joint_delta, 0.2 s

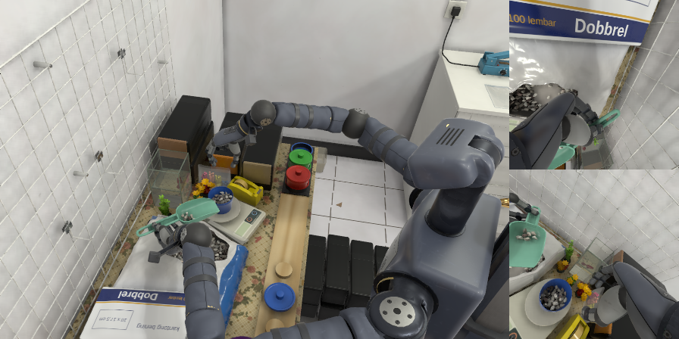R joints 86 31 -72 80 67 -69 27, 677 -112 189, 4 4 -100, 93 37 5, 44, tips 15 17 124, 24 76 125, 6 77 125, -9 40 66, -21 39 60. L joints 83 45 -87 95 -125 49 40, 711 173 146, 93 -35 -10, 8 -7 99, 0, tips 19 -40 123, 19 -54 125, 5 -52 125, -12 -50 120, -27 -51 109. Torso joints 511. Base. Camera 125 691 1044, 36 -65 -67, -86 -50 3

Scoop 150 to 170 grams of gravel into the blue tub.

R500500500500500500500501t500499500i500499500m500500500r500501500l500500499 L500500500500500499500500t502472486i501520491m500510494r500502499l500501500 B500500500
